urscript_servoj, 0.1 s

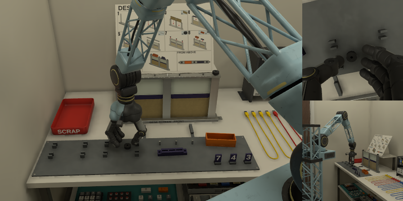R joints -11 51 -1 100 5 27 -44, 730 126 47, 3 3 -100, 64 77 4, 36, tips 0 -30 176, 30 28 178, 0 28 178, -30 28 178. Torso joints 568. Base. Camera -116 449 761, 76 -39 -52, -46 -89 -1
servoj([-0.1877, 0.8839, -0.0160, 1.7540, 0.0835, 0.4736, -0.7685])
rq_move(195)
set_thumb([0.000, -0.030, 0.176])
set_index([0.030, 0.028, 0.178])
set_middle([0.000, 0.028, 0.178])
set_ring([-0.030, 0.028, 0.178])
set_torso([0.568])
set_base([0.000, 0.000, 0.0000])

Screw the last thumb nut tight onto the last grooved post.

servoj([-0.1876, 0.9113, -0.0154, 1.7471, 0.0855, 0.4536, -0.7621])
set_thumb([0.000, -0.031, 0.176])
set_middle([0.000, 0.029, 0.178])
set_ring([-0.030, 0.029, 0.178])
